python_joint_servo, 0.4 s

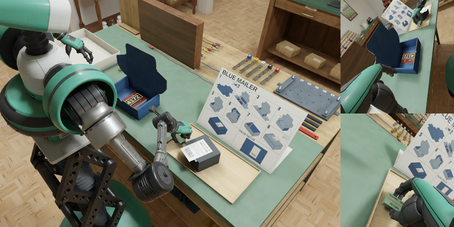R joints 9 51 -46 114 7 -61 64, 397 -208 858, -1 -1 -100, 100 -9 -1, 25, tips 15 26 124, 23 66 126, 6 66 125, -10 41 57, -22 41 52. L joints 41 123 -74 128 140 -30 -72, 262 392 1041, 0 0 -100, -71 70 0, 96, tips 15 12 123, 24 -106 124, 6 -106 125, -10 -40 66, -22 -39 60. Torso joints 399. Base. Camera -191 -793 1847, 47 52 -71, 74 -67 0
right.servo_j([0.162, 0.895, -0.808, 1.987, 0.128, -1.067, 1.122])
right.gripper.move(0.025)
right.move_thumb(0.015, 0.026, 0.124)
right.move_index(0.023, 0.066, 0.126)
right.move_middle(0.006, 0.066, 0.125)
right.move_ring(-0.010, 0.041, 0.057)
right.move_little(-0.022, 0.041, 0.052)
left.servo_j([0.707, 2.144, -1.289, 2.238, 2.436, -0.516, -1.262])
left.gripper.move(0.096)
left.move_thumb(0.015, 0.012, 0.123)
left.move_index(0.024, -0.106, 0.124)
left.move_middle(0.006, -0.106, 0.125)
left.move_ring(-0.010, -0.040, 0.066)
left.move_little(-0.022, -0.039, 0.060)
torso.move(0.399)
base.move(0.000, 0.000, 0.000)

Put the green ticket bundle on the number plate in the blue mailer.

right.servo_j([0.229, 0.916, -0.757, 2.164, 0.235, -1.265, 1.077])
right.gripper.move(0.010)
right.move_thumb(0.016, 0.040, 0.121)
right.move_index(0.023, 0.060, 0.124)
right.move_middle(0.006, 0.060, 0.123)
right.move_ring(-0.010, 0.042, 0.056)
right.move_little(-0.021, 0.041, 0.051)
left.servo_j([0.707, 2.142, -1.289, 2.237, 2.435, -0.516, -1.262])
left.move_ring(-0.010, -0.040, 0.067)
left.move_little(-0.021, -0.039, 0.060)
